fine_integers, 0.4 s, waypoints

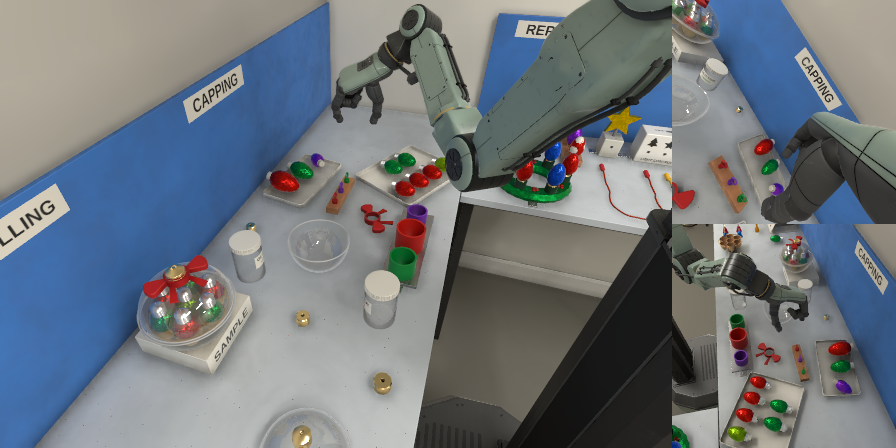R 473 -478 268, 11 -23 -97, 97 24 6, 46, tips 20 7 149, 20 92 150, 8 52 90, -14 48 80. Base. Camera 275 452 713, 20 -74 -64, -97 -25 -1
47301,-47795,26774,17973,22840,-1618,4624,1970,704,14851,1963,9246,14991,801,5229,8973,-1357,4838,8022,0,0,0

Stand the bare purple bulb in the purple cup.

53429,-53694,22835,15186,22676,-2591,2355,1970,2491,14858,1993,8090,14994,800,5229,8962,-1354,4839,8012,-7,0,-2
